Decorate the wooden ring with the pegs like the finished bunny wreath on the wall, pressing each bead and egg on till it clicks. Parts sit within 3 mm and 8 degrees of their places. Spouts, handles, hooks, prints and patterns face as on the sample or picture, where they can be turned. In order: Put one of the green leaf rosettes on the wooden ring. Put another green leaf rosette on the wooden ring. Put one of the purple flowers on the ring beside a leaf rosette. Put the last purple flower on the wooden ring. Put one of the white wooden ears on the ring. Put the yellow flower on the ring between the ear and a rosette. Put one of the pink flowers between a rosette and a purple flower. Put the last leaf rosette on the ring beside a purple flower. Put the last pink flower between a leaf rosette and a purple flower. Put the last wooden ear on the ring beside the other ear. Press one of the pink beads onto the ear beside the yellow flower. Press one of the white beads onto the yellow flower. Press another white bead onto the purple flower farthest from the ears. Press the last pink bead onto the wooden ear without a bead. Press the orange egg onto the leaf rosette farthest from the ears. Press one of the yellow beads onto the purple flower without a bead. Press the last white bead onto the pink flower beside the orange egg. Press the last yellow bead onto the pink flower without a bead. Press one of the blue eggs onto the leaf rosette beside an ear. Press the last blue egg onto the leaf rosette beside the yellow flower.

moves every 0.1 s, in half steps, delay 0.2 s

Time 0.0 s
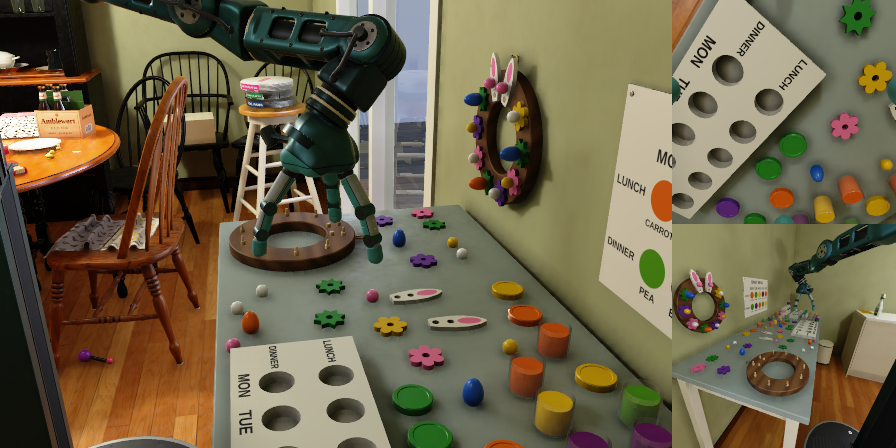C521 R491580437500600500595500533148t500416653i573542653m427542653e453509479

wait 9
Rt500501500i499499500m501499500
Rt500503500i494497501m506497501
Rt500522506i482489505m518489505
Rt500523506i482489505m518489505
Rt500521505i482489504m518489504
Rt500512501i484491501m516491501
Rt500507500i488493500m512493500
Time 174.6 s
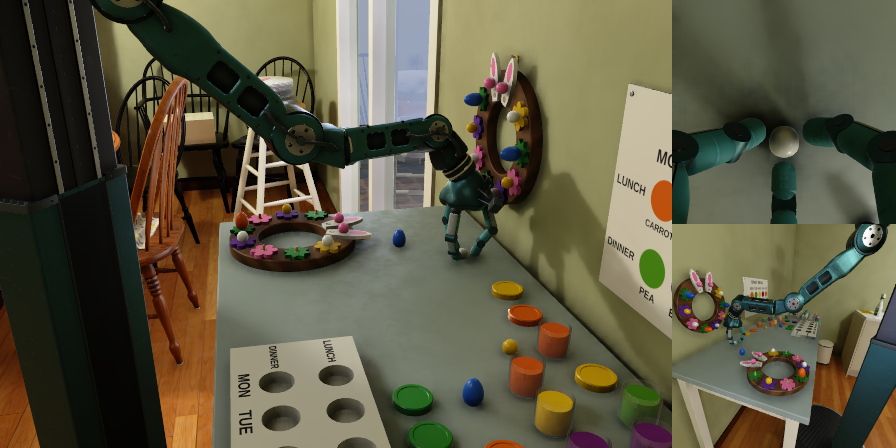C521 R557628530500600500401500511031t500476652i521512652m480512653e477563511

hold
Rt500503500i498499500m503498500
Rt500505500i496498500m505497500
Rt500505500
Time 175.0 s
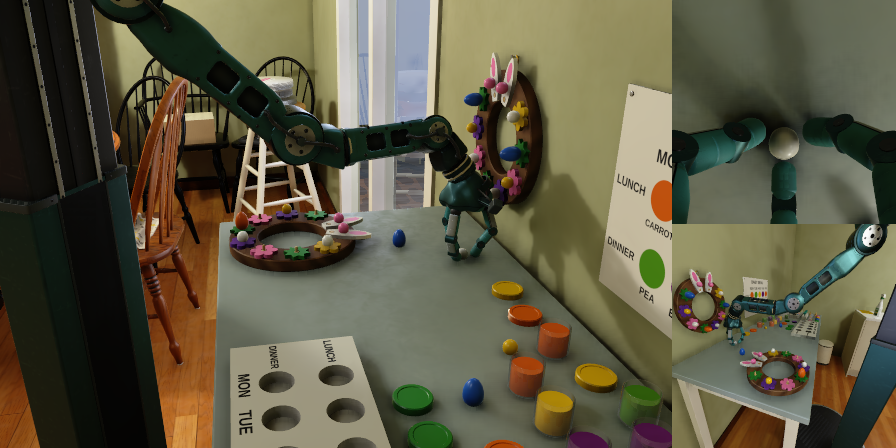C521 R557628531500600500401500511030t500477652i521512652m480511653e477564510

Rt500505500i496498500m505497500
Rt500505500i496498500m505497500
Rt500505500i496498500m505497500
Rt500501500i499500500m502499499
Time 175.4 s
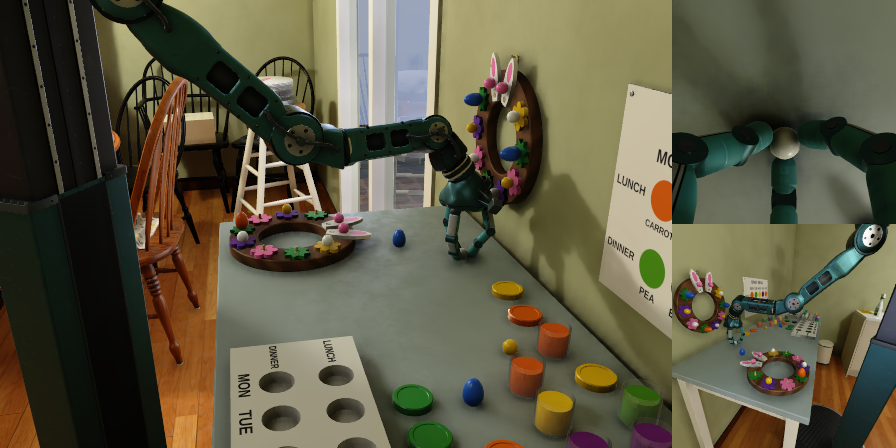C521 R557628531500600500401500511019t500483653i517510652m485508653e477564510

Rt500511494i487492492m515492491
Rt500521487i474485482m527485480
Rt500528482i467481474m534481472
Rt500526483
hold
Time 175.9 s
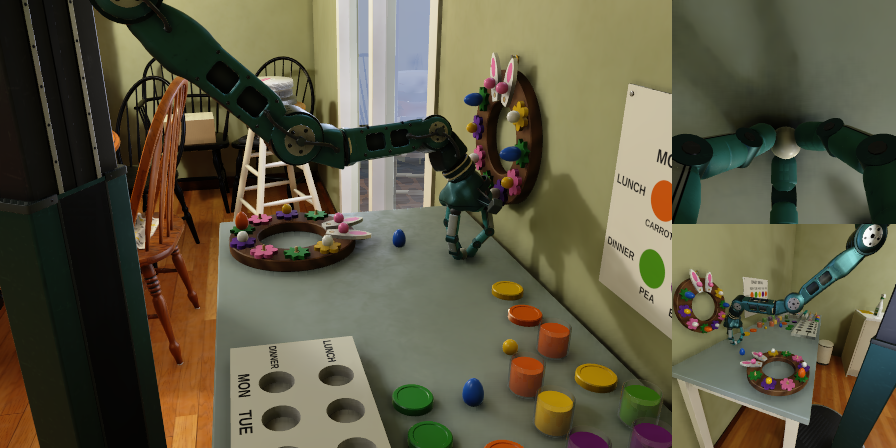C521 R557628530500600500401500511014t500485652i515509652m487507652e477564510

hold
R489472498t500525484
R473440497500498500500
R456416505500490500500
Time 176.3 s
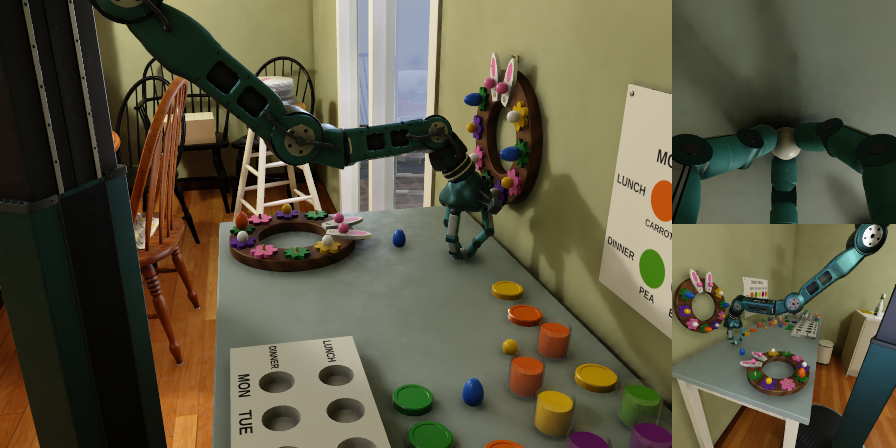C521 R556626530500600500401500511014t500486651i515508651m488507652e476564510

R442412512498482501500
R422430525498474501500
R405458537498472501500
R394482545501470502500
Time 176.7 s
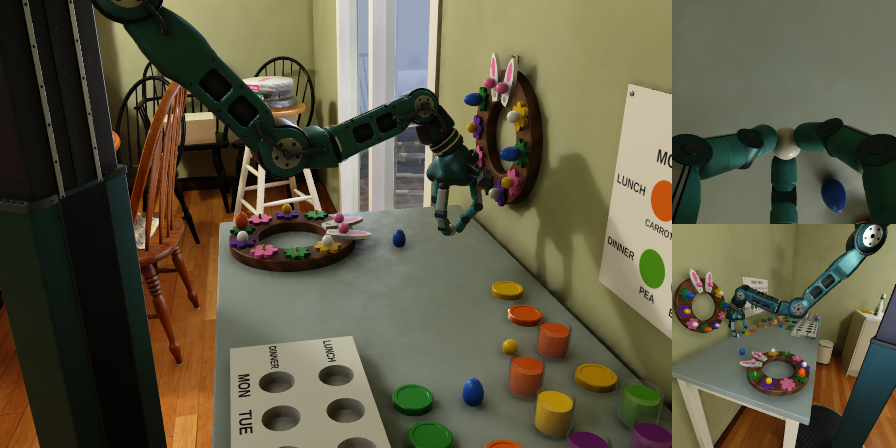C521 R547611532501600500400501502014t500486651i515508651m488507652e468571509

R391494544501472502500
R389500544500470503500
R390502546500470503500
R390502546500472503500
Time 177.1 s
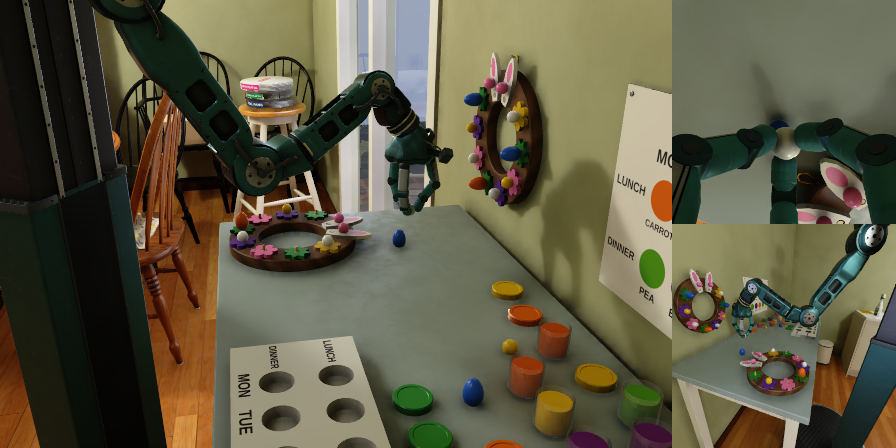C521 R523607542501600500402501479014t500486651i515508651m488507652e454579509

R390502546501472502500
R390500546500472500500
R390500546498470501500
R391500544500470503500
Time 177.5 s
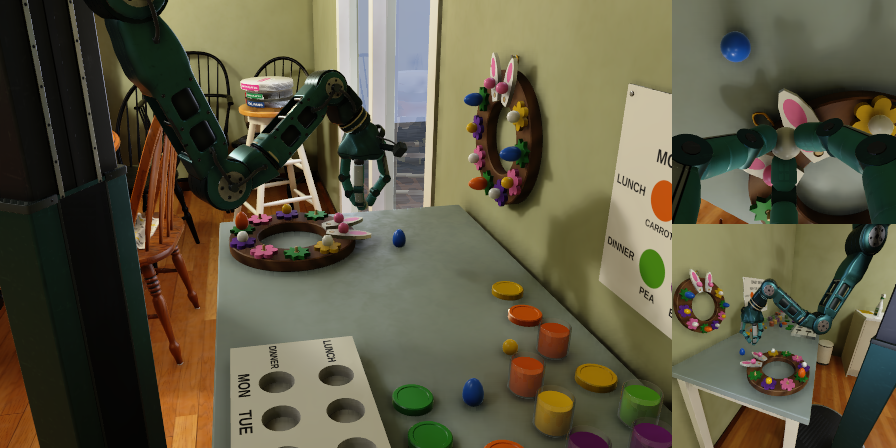C521 R503607550501600500407501462014t500486651i515508651m488507652e440584507

R391502544501472502500
R392502546501472502500
R394502545500472503500
R394504545500472503500
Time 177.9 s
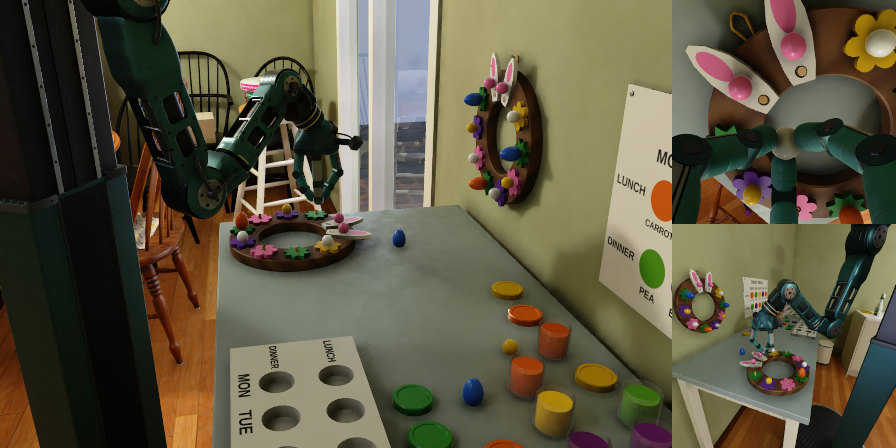C521 R480607559501600500417501444014t500486651i515508651m488507652e431586505

R397510542501472502500
R414522535501476502500
R439530525501482502500
R468522514501490502500
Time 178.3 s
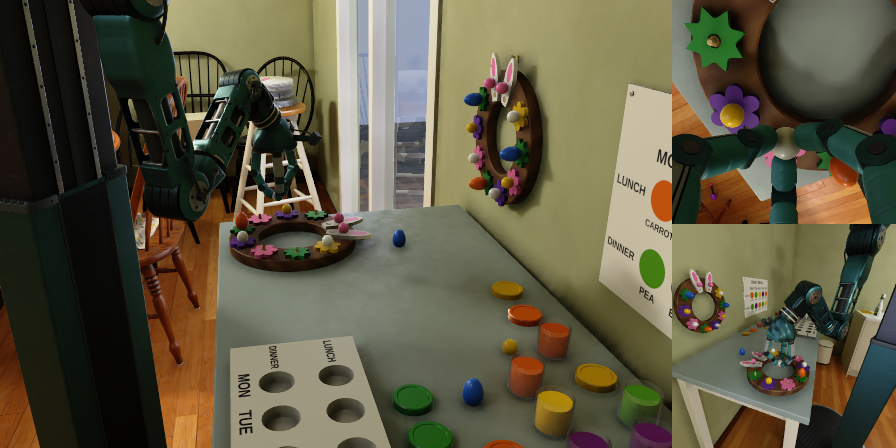C521 R459608568501600500430501428014t500486651i515508651m488507652e425587504

hold
R500500500
hold
R500504500
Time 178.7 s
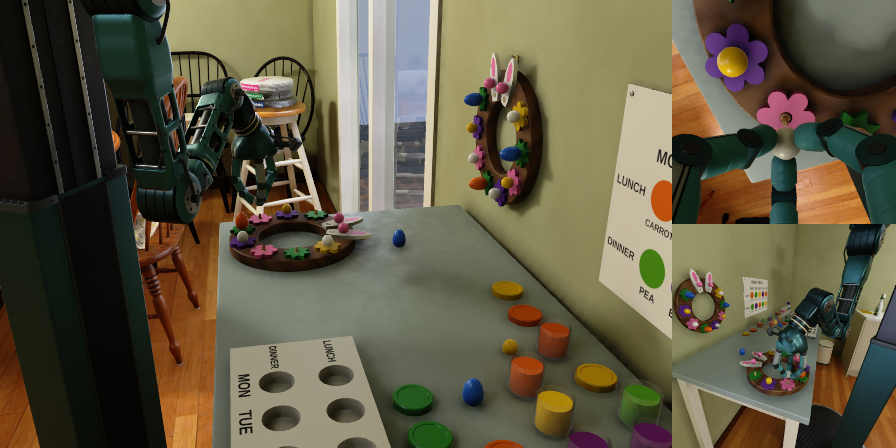C521 R453612571501600500435501424014t500486651i515508651m488507652e424587502

R500522500
R501538502498500501500
R501540502
R500534500
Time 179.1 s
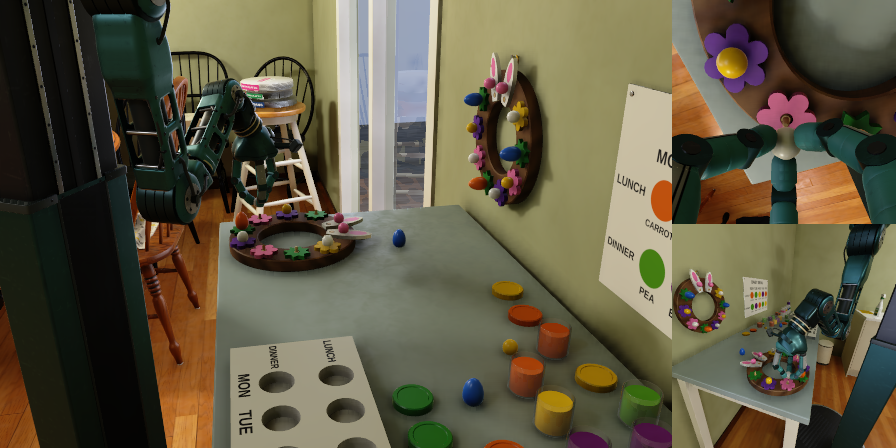C521 R453615571500600500435500424014t500486651i515508651m488507652e424588501

R500530500
R500528500
R500526500t500524485i468482475m533482474
R500520500
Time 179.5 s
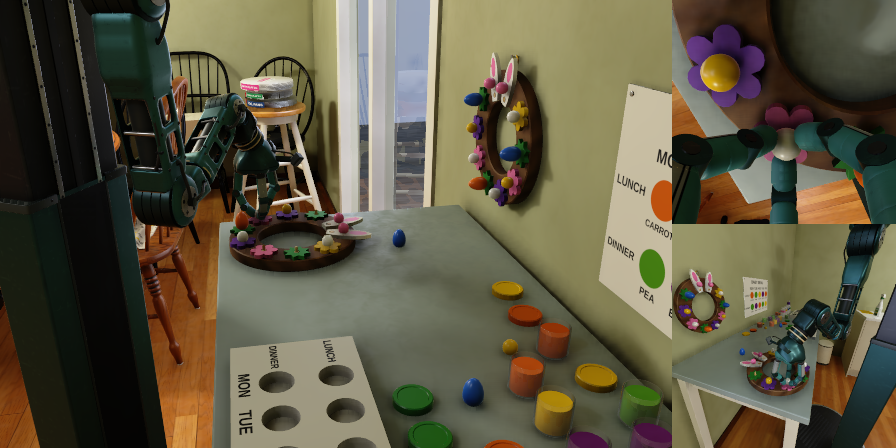C521 R453621571500600501435501424014t500486651i515509651m488507651e423588499

R500512500
R500502500
R500494497
R499488498
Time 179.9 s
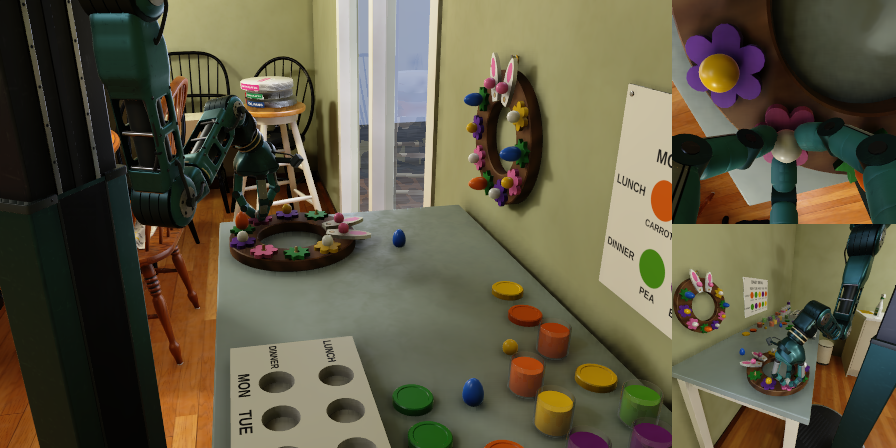C521 R453620571500600500435500424014t500486651i515509651m488507651e423588499

R499488498
hold
hold
hold
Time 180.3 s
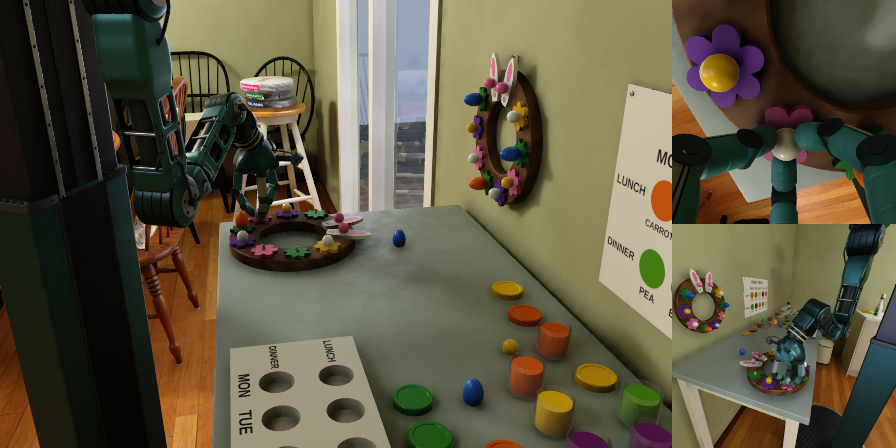C521 R453619571500600500435499424014t500486651i515509651m488507652e423588499

R501498502t500520489i475486483m526485481
R501500502t500507497i491495496m510494495
Rt500499500i501500500m499500500
R499494498t500499500
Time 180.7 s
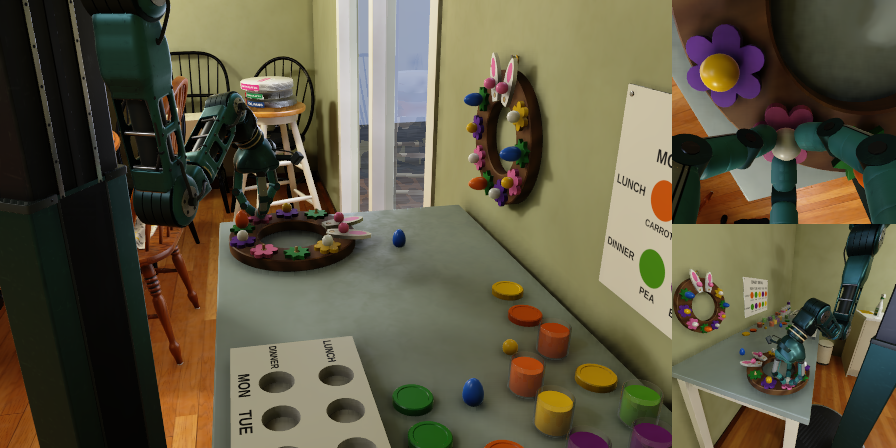C521 R453619571500600500435500424015t500485652i515509652m488507652e423588500

R503474493t500499499i501501499m499501499
R511458485500502500500t500498499i501501499m499501499
R535458460500514500500t500495500i504503500m494504500
R558472433500528500500t500494501
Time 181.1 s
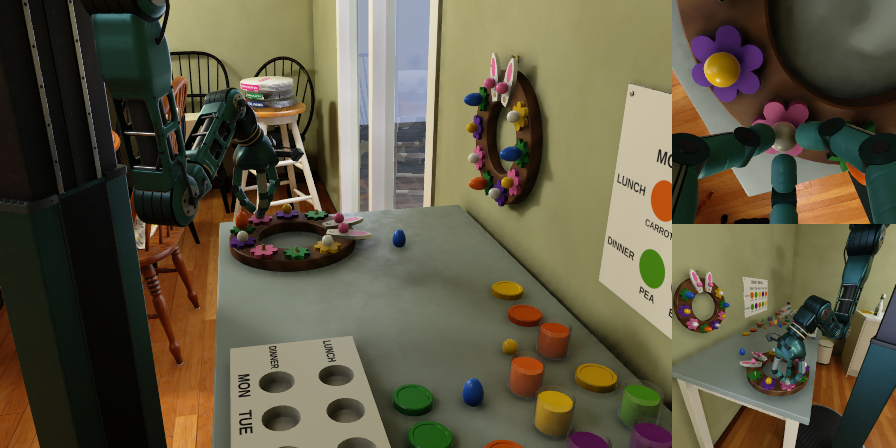C521 R454613569500600500434500425019t500483651i517510651m486508652e424587500

R572486416500534500500t500495501i503502501m495503501
R576494410500536500500
R575498409497536500500
R576500410497536500500
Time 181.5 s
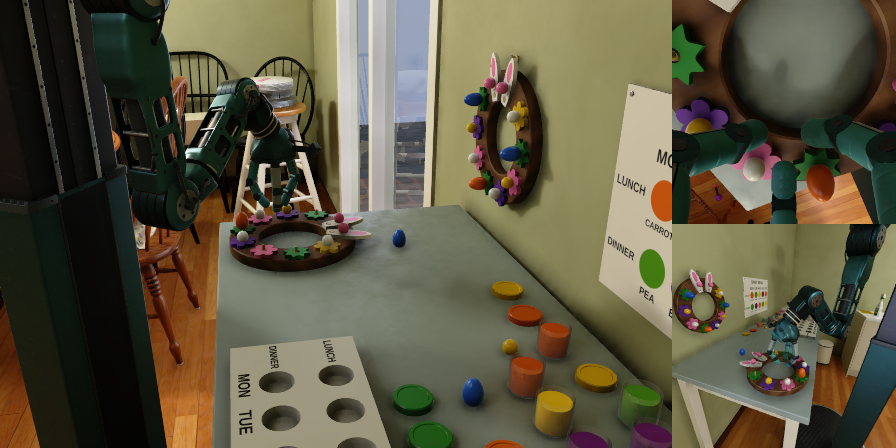C521 R467611554500600501420500441029t500477652i520512652m480511652e424588496

R577502412499536498500t500499500
R577502412499536498500
R576500410499536498500
R576500410499536498500
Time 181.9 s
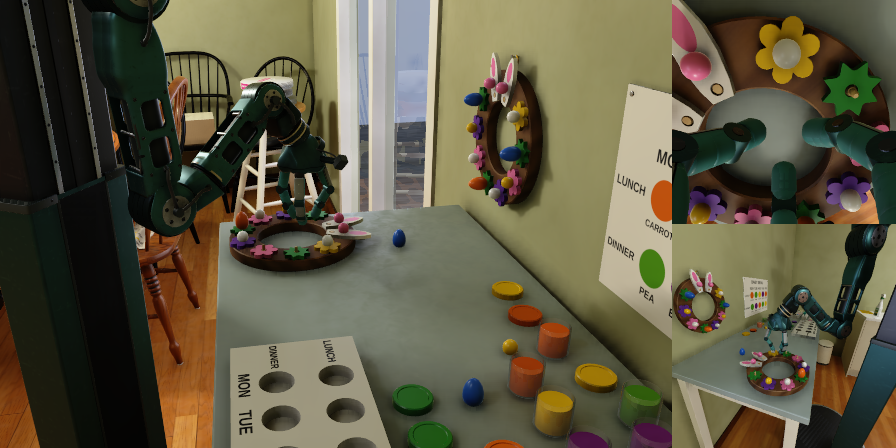C521 R483611536500600501407500463030t500476652i520512652m480512652e424588493

R577500412497536500500
R577502412497536500500
R579502411497536500500
R579500411499536498500
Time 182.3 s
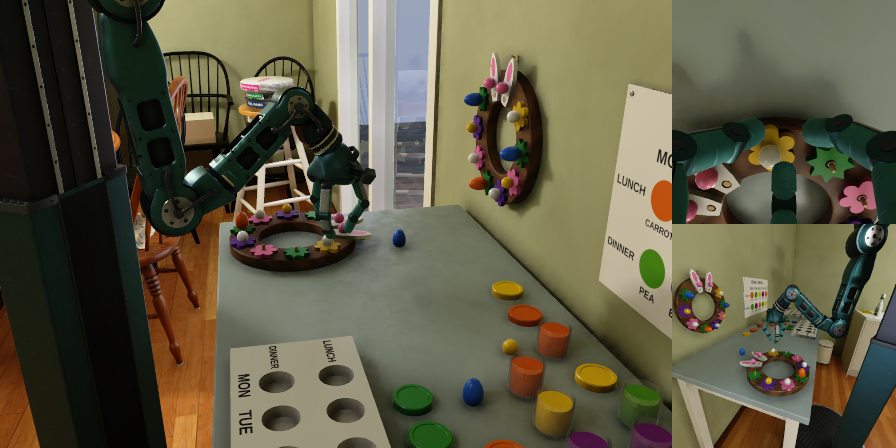C521 R498611517499600501401499488031t500476652i520512652m480512652e429588494

R577498412499536498500
R576500410499536498500
R576500410499536498500
R577500412499534498500
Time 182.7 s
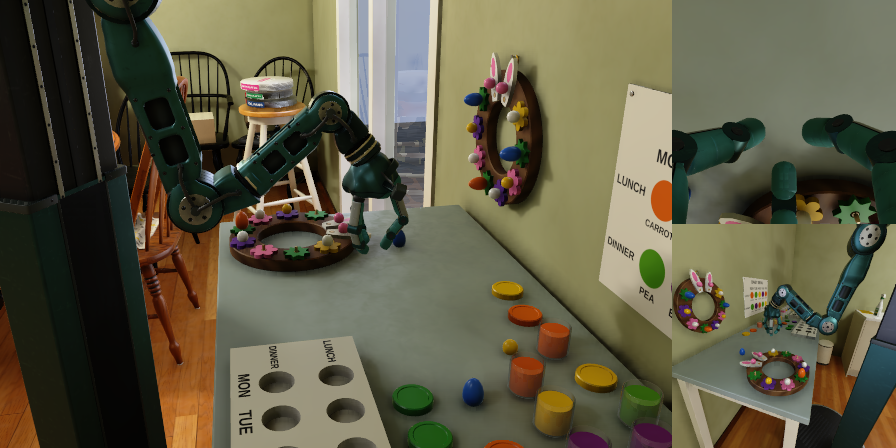C521 R514611499500600501401499514031t500476652i520512652m480512652e440586493

R577500412497534500500
R577500412497536500500
R577500412499536498500
R575500413499536498500
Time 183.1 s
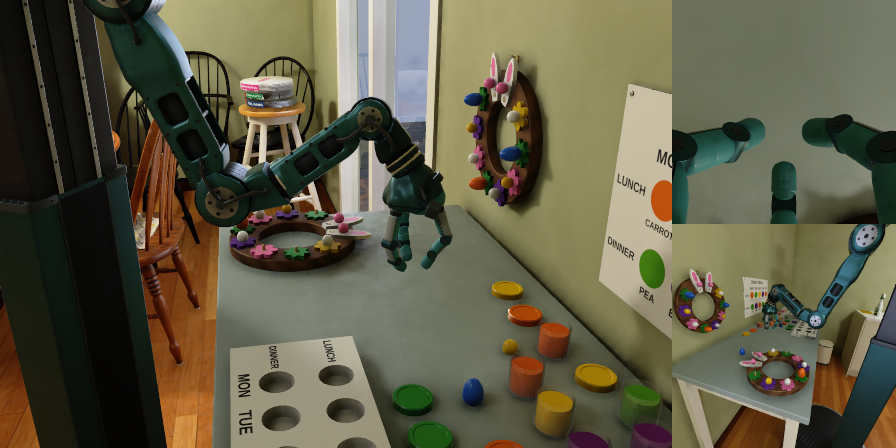C521 R530611480499600500408499538031t500476652i520512652m480512652e454581489

R576500410499536498500
R577500412499536498500
R575506413499536498500
R573514417499534498500
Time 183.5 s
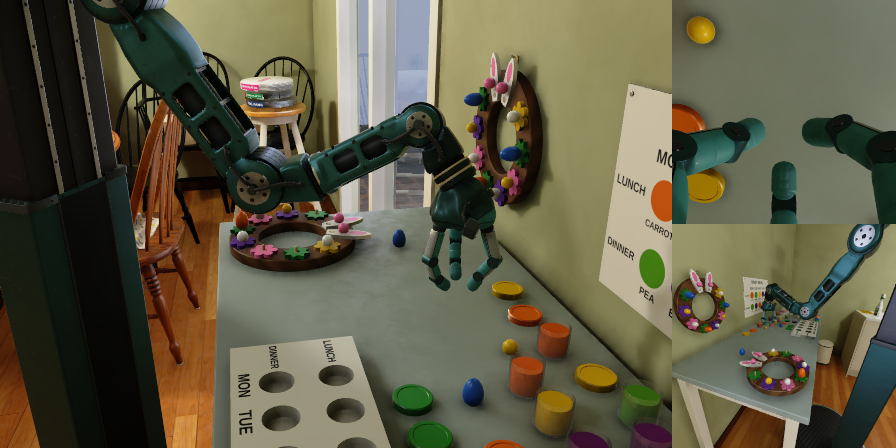C521 R546611462499600501421499561031t500476652i520512652m480512652e470572482

R558530433499530498500
R540538456499524498500
R519528481
R508510497499504498500
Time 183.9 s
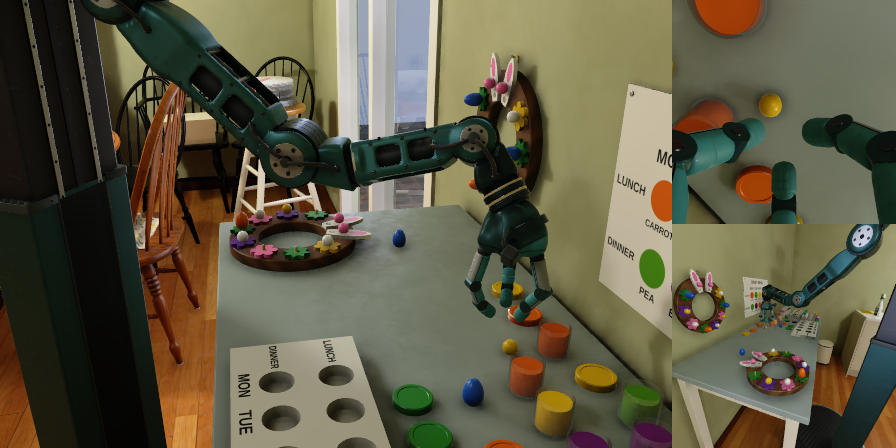C521 R558616447499600501436499577031t500476652i520512652m480512652e482560476

hold
hold
R498500501
hold
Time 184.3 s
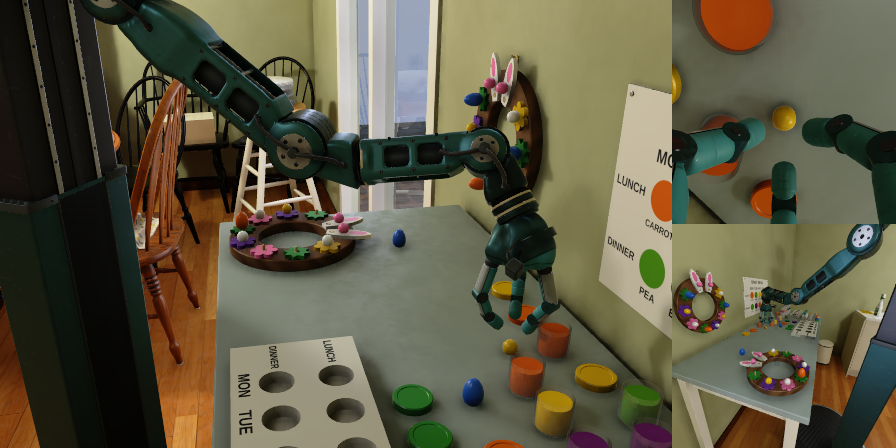C521 R558617447500600500437500578031t500476652i520512652m480512652e483559476

R500510500
R501528502
R501540502
R501540502
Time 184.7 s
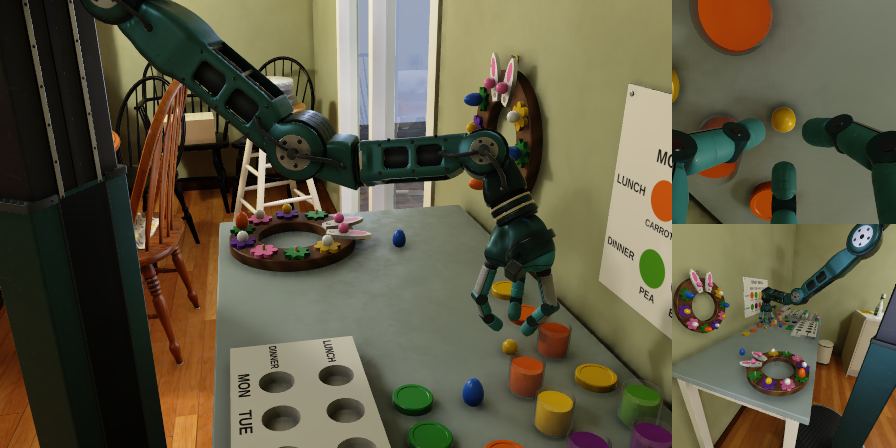C521 R558620447500600500437500578031t500476652i520512652m480512652e483559476

R500532500
R500524500
R500514500
R500506500
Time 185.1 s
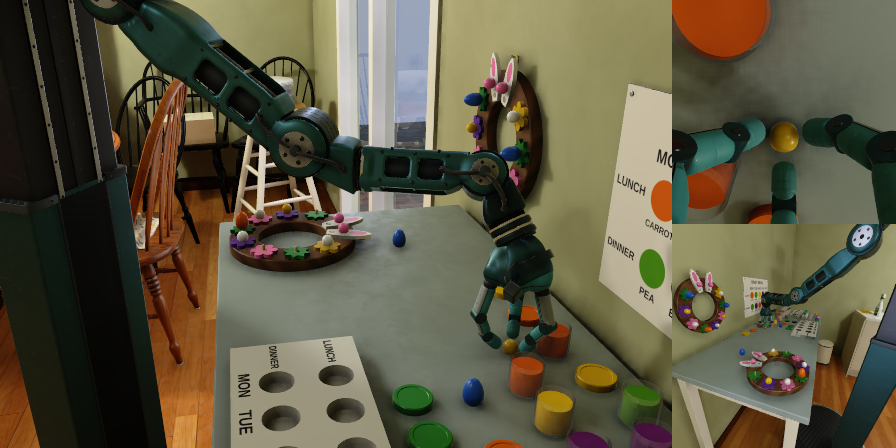C521 R558627447500600500437499578031t500476652i520512652m480512652e484558476

hold
hold
Rt500504500i497498500m504497500
hold
Rt500504500i496498500m505497500
